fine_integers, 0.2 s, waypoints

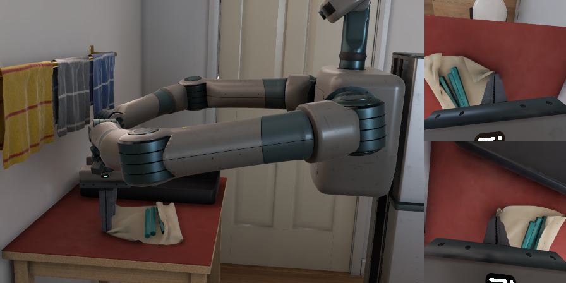R 693 -53 15, -1 5 -100, -97 -24 0, 2. L 666 65 18, 2 -6 -100, 97 23 0, 1. Base. Camera 272 1220 539, 10 -97 -23, -99 -11 3
69335,-5279,1487,-24486,19171,616,173,66572,6522,1820,19121,24288,-522,118,0,0,0

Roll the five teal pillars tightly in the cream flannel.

69341,-5251,1493,-24522,19221,592,255,66502,6605,1539,19148,24382,-403,310,22,-4,0
